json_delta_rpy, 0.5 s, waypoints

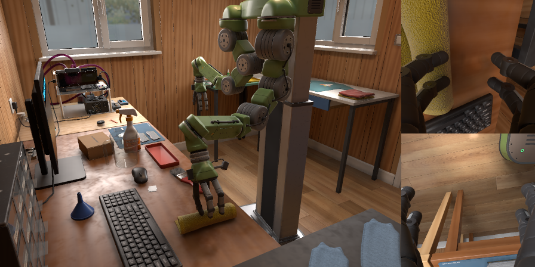R 172 -474 114, 0 0 -100, 0 100 0, 126, tips 18 -74 147, 18 74 147, -18 74 147, -18 -74 147. L 447 511 68, -5 46 -89, -10 88 46, 51, tips 18 35 146, 18 -32 146, -18 -32 146, -18 35 146. Base. Camera 688 1209 597, -27 -89 -35, -95 30 -2

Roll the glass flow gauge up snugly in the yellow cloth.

{"right": {"position": {"x": -0.1, "y": 0.2, "z": 0.1}}, "left": {"position": {"x": 2.1, "y": -27.2, "z": -13.4}, "rotation": {"roll": -21.1, "pitch": -2.3, "yaw": 0.3}, "grip": 0.43, "thumb": {"thumb_x": 0.0, "thumb_y": -2.0, "thumb_z": 0.0}, "index": {"index_x": 0.0, "index_y": -3.0, "index_z": 1.0}, "middle": {"middle_x": 0.0, "middle_y": -3.0, "middle_z": 1.1}, "ring": {"ring_x": 0.0, "ring_y": -2.0, "ring_z": 0.0}}, "base": {"forward": 0.1, "left": -0.1, "turn_left": 0.0}}
